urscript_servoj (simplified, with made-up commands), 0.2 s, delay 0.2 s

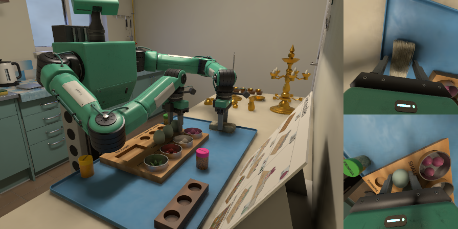R joints 68 16 -73 112 -107 107 15, 459 12 44, 0 0 -100, 97 -26 0, 44. L joints 82 37 -86 96 -97 90 62, 613 170 32, 0 1 -100, 6 -100 -1, 70. Torso joints 551. Camera 908 -773 401, -49 82 -32, 86 51 -1
right: servoj([1.1891, 0.2858, -1.2740, 1.9520, -1.8626, 1.8670, 0.2584])
right: rq_move(153)
left: servoj([1.4296, 0.6417, -1.4984, 1.6694, -1.6911, 1.5737, 1.0862])
left: rq_move(94)
set_torso([0.551])

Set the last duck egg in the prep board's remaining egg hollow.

right: servoj([1.1897, 0.2857, -1.2734, 1.9526, -1.8614, 1.8678, 0.2591])
right: rq_move(118)
left: rq_move(134)
